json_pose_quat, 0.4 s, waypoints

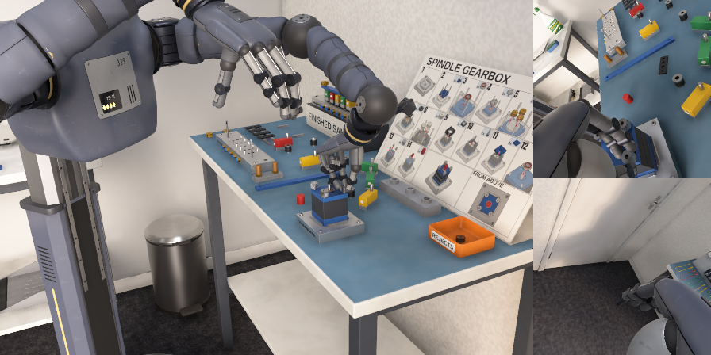R 559 -183 383, 0 0 -100, 100 0 0, 96, tips 15 -12 123, 21 106 124, 4 106 125, -13 107 122, -28 104 102. L 533 198 109, -1 0 -100, 89 -46 0, 9, tips 15 -33 124, 25 -57 127, 6 -57 125, -10 -43 56, -22 -42 51. Base. Camera 939 -806 575, -47 80 -38, 87 49 -5
{"right": {"position": [0.559, -0.183, 0.383], "rotation": [0.000, -0.707, -0.707, 0.000], "gripper": 0.096, "thumb": [0.015, -0.012, 0.123], "index": [0.021, 0.106, 0.124], "middle": [0.004, 0.106, 0.125], "ring": [-0.013, 0.107, 0.122], "little": [-0.028, 0.104, 0.102]}, "left": {"position": [0.533, 0.198, 0.109], "rotation": [0.001, -0.853, -0.522, 0.003], "gripper": 0.009, "thumb": [0.015, -0.033, 0.124], "index": [0.025, -0.057, 0.127], "middle": [0.006, -0.057, 0.125], "ring": [-0.010, -0.043, 0.056], "little": [-0.022, -0.042, 0.051]}, "base": [0.000, 0.000, 0.000]}

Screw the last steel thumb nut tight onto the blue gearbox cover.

{"left": {"position": [0.533, 0.200, 0.112], "rotation": [0.000, -0.686, -0.728, 0.003], "gripper": 0.016, "thumb": [0.015, -0.030, 0.124], "index": [0.025, -0.059, 0.126], "middle": [0.006, -0.061, 0.125], "ring": [-0.010, -0.043, 0.055], "little": [-0.021, -0.042, 0.051]}}
